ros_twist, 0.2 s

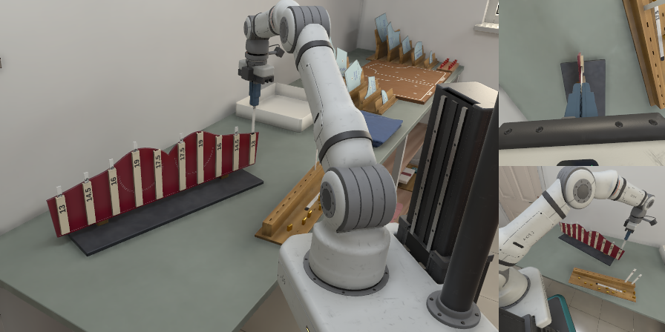R 58 -698 253, 0 -1 -100, -45 89 -1, 1. Base. Camera 461 682 768, -25 -85 -46, -97 26 4

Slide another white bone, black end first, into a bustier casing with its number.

twist: {linear: {x: 0.001, y: 0.001, z: -0.083}, angular: {x: 0.00, y: 0.00, z: 0.00}}
gripper: {position: 0.000}
cmd_vel: {linear: {x: 0.000, y: 0.000}, angular: {z: 0.00}}
